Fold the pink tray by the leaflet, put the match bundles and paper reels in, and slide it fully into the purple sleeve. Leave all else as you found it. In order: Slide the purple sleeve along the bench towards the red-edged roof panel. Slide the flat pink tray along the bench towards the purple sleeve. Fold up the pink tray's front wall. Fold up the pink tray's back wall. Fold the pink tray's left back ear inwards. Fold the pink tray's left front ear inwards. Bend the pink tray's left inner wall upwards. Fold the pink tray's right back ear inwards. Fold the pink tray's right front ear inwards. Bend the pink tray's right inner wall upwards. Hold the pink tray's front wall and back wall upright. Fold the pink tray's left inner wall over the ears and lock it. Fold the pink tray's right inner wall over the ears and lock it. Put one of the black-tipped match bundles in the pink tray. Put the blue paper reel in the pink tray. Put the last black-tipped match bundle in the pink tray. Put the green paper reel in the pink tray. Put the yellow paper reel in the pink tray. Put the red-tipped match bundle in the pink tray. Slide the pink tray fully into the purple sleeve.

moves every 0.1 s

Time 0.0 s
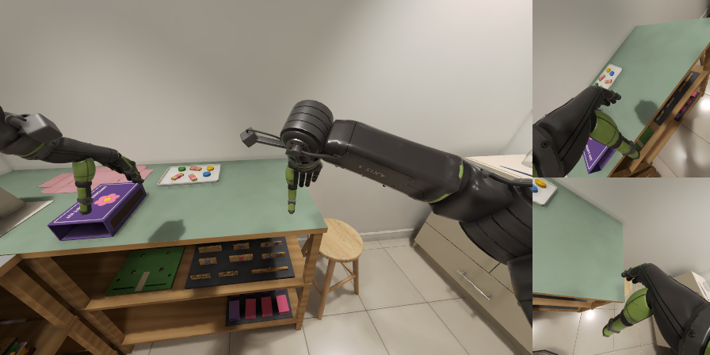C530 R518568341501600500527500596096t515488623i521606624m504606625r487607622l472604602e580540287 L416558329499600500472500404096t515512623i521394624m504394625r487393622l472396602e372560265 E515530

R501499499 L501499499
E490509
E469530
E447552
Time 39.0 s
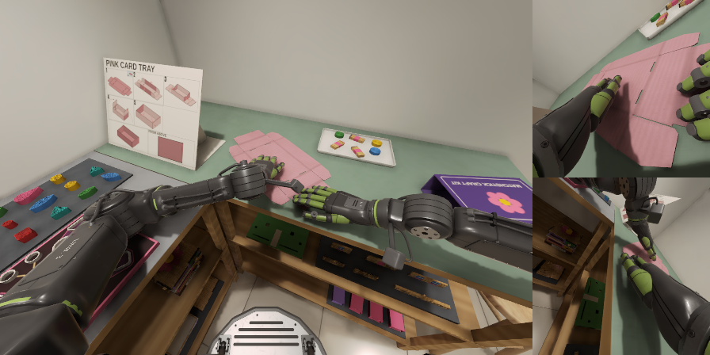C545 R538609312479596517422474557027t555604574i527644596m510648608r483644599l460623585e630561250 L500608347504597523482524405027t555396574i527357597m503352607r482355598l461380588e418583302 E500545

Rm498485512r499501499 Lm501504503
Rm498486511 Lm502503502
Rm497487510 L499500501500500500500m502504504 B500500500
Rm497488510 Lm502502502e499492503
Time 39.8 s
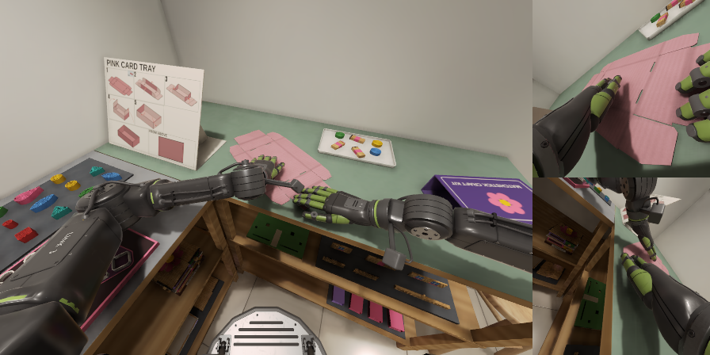C545 R538609312480596517422474557027t555604574i527644597m507648608r482644598l460623585e631561250 L501608347504597523482524405027t555396574i527357597m505351607r482355598l460379588e418578304 E500545

Rm494493506 Lm499499499
Rm494494506 Lm499499499
Rm495495505 Lm499497497
Rm496495505 Lm500497496e499489503
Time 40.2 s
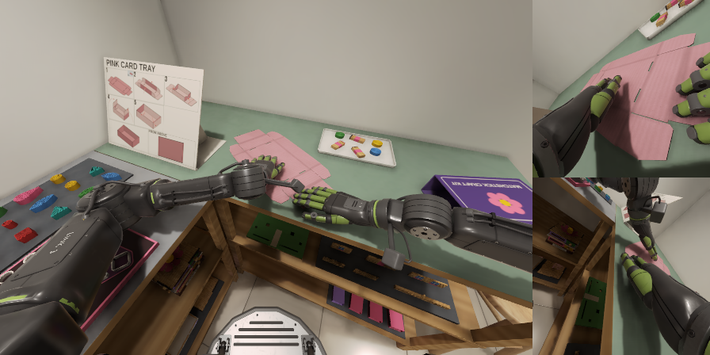C545 R538610311480597516422475557028t555604574i527644597m503651605r482644598l460623585e631561250 L501608346504597523482523404028t555396574i527357597m504348604r482355598l460379588e418578304 E500545

L500499500e497476506
Le497469507
Rm498494506 Le497468506
Rm498494505 Ll500501501e499468505
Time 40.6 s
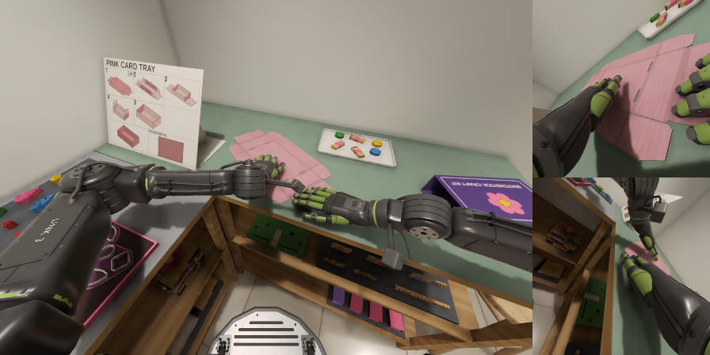C545 R538610311481597516422475557029t555604574i527644597m503651605r482644598l460623585e631561250 L501608347504597523482523404029t555396574i527357597m505347602r482355598l460379588e417566307 E500545

Ll500498497e503465505
R500503500497501498500m498495505 L500499500e503469504
Rm499496504 Le502485501
hold
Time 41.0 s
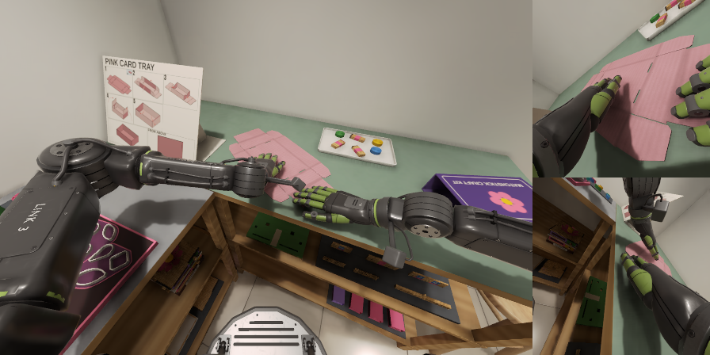C545 R538609311481597515422476557029t555604574i527644597m503652603r482644598l460623585e631561250 L501607346504597523482523404029t555396574i527357597m505347602r482355598l461380588e418554308 E500545

Rm499496504
hold
Rm499496504
R501503500 L499502500
R500505500m500497504 L499508500
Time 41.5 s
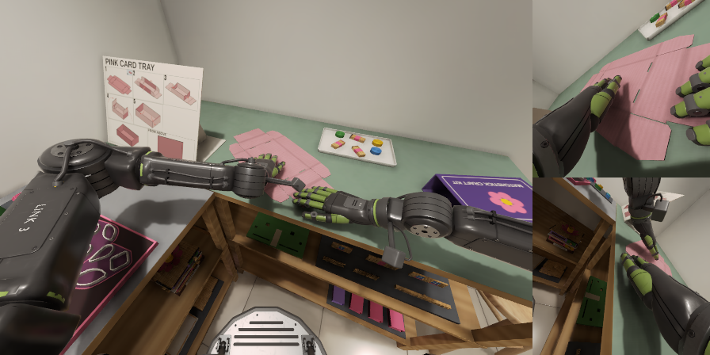C545 R539609311481597515422476557029t555604574i527644597m504653602r482644598l460623585e631561250 L501607346504597523482523404029t555396574i527357597m505347602r482355598l461379588e418554308 E500545

R504505499498501498500 L501510497
R512502496496502496500 L506504491498500500500m500501502
R521499493494503495500 L512500484496500500500m500501502
R527498492494504494500m499493508 L516499479495500501500
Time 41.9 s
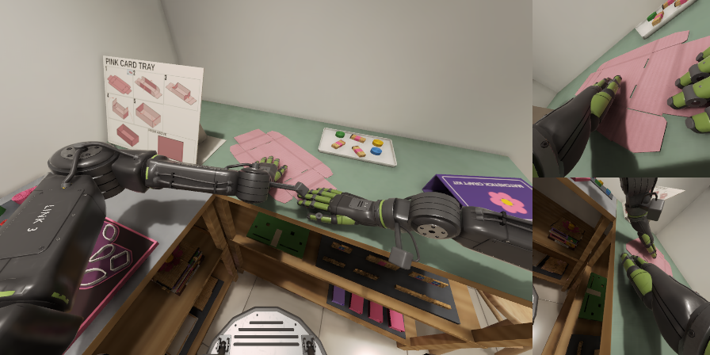C545 R544609310484598513422480559031t555604574i527644597m505656599r482646596l460623585e632559246 L504609343504598521483522404031t555396574i527356596m504344599r482354596l461379588e421556309 E500545

R530499492494505495500 L518499476495500501500m501503504e520497505
R531500492495505496500m498492508e503484474 L519500476m501504505e521498505
R532502492497506497500m497492508r500499502e502488471 L519501477498500500500r500502502e523501505
R532503492497506498500r500499501 L519502478m501504505r500501501e525504504
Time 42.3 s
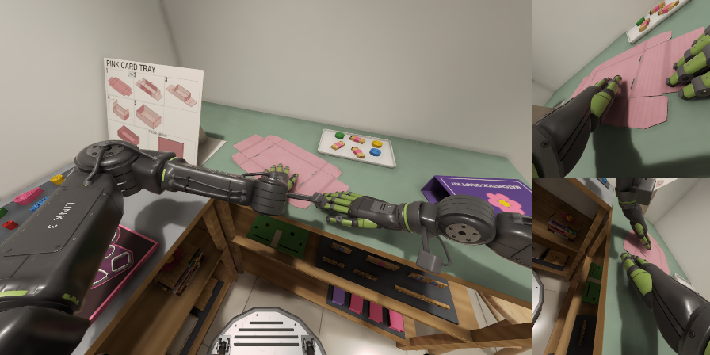C545 R556609307488599510425484565031t555604574i527644596m506656599r482646596l460623585e633553234 L512609334503598518483519403031t555396574i527356596m503344598r482354596l461379588e430556311 E500545

R533502493497506498500m496491509 L520501478498500500500m502506507e524501504
R532503494497505498500m495492509 L520502479r501501502e525502503
R532503493497505498500 L520502479498500501500
R533502494497506498500m495492509 L521501479498500501500i500502502m502507507r501502502
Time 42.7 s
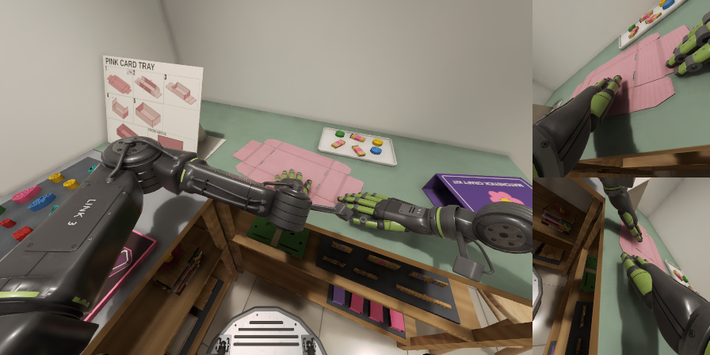C545 R569608304489599511430484570031t555604574i527644597m505655599r482645597l460623585e632547221 L520608326503598519484519403031t555396574i527356596m504344599r482354597l461379588e441556312 E500545

R533503495497507498500m495490510r501499502 L521502479m502506507r501501501
R533503495497507498500m495490511 L521503480498500500500m502507507
R532503496497506499500m495490511r501498502 L520503481r500501501e525514497
R529503497497506499500r500498502 L518502483498500500500m502507508e521520496
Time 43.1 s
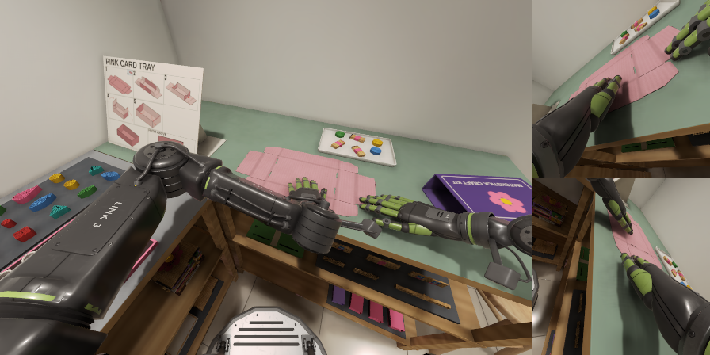C545 R582608302489599512436484575031t555604574i527644597m505655600r483645597l460623585e630544213 L529609317503598519485519403030t555396574i527357597m504346600r483355597l461379588e453559312 E500545

R522503497497505498500m495489512 L513503488e517513496
R512503498m495488512 L506503494i499501501m502507508
Rm495489512
R503503499497502499500m495489511 Li499501502
